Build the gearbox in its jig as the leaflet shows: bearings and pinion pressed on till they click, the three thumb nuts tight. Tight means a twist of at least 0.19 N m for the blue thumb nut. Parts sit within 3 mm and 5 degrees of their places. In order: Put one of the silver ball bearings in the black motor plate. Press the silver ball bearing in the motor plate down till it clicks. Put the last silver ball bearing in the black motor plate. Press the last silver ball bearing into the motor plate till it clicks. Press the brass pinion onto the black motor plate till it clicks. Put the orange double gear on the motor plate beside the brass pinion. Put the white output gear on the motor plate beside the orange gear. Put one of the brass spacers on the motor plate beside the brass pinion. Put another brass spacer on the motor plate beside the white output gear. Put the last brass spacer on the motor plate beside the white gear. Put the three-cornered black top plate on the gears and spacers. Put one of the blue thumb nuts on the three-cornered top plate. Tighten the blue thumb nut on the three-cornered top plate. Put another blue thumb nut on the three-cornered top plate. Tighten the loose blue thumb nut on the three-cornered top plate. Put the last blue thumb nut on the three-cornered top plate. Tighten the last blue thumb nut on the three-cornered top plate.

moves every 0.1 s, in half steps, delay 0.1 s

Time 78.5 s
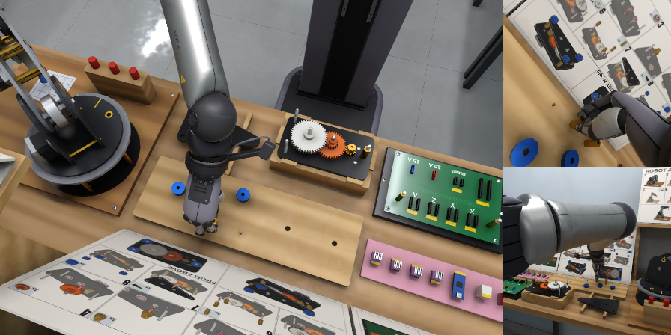C565 R482652296500600500473500404004t512532605i520550606m505546605r492534552e475578387

R540406538500482500500t501506498r500501498e468450541
R560404559500476500500
R580418579500474500500t502507498
R594438593500472500500r500501499
R601460600500472500500t502508498i499494498
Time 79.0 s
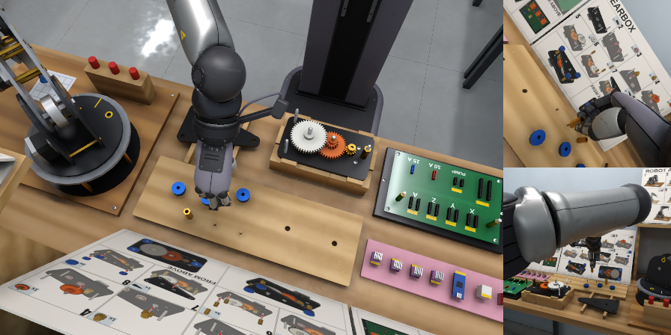C565 R492636306500600500486500401004t512532605i520549606m505546605r492535550e468567397

R605478602500472500500r500500499e473480549
R598492597502474501500e480490537
R588500586502478501500
R569506568503484499500
R549508549501490498500
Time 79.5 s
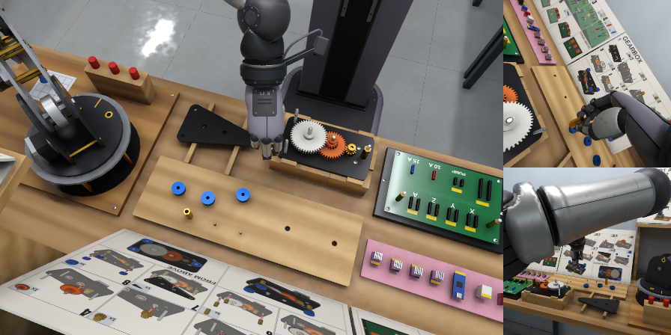C565 R510632324499600500504500400003t512532605i521549606m505546605r492535549e464565404

R531506530
hold
hold
hold
Rt503507498r500501499
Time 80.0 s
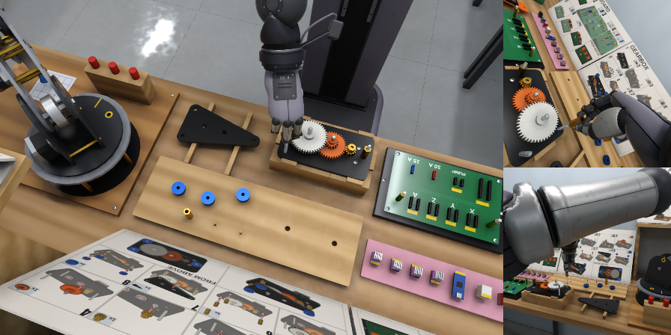C565 R515633329500600500507500400003t512532605i521549606m505546605r492535549e464565404

R502500501
hold
hold
hold
hold
R499500502497500492500
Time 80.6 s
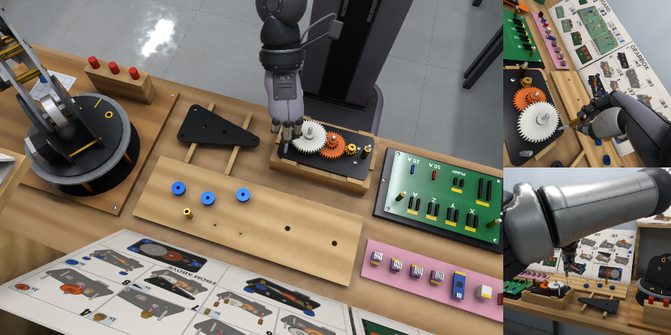C565 R515634329500600500507500400003t512532605i521549606m505546605r492536548e464565405

R496504505493500486500
R496506505493500486500
R498508504
R501508503
R502510501501500498500
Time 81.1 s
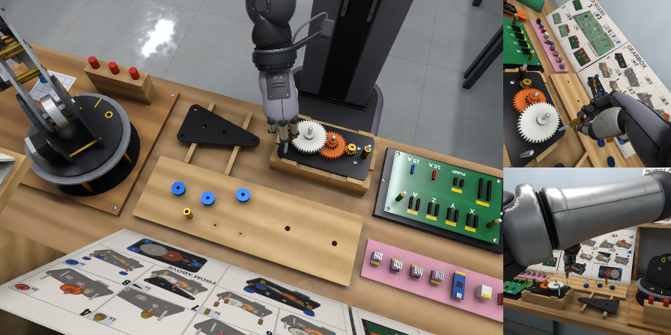C565 R514635329507600497507496400003t512532605i521549606m505546605r492536548e462567407

R502508501
hold
Rt504507497i498493497m500500501
hold
hold
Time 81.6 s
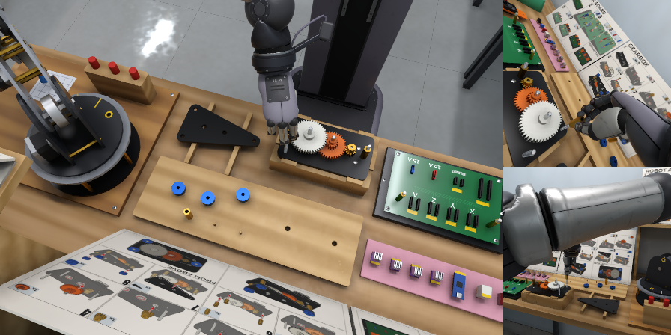C565 R514636330508600497507497400003t513532604i521550606m505546605r492536548e462568407

hold
R502514501
R502528501
R502542501
R502546501t502507498i498493498m500500499
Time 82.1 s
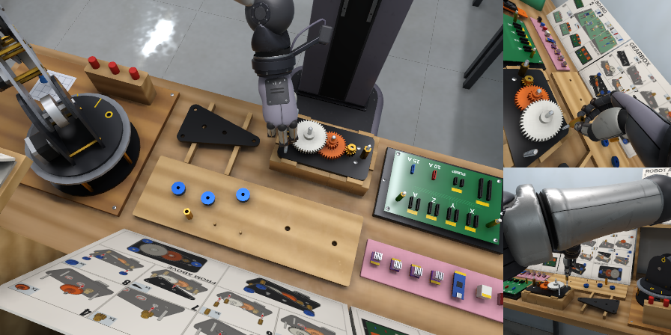C565 R514640330508600497507497400004t513532604i520550605m505546606r492536548e462569406

R502542501
R502532501t501505499i499495499
R502520501t500502499i500498499m500500501
Rt500499500i500501500m500501501
Rt500498500i500502500m500502501
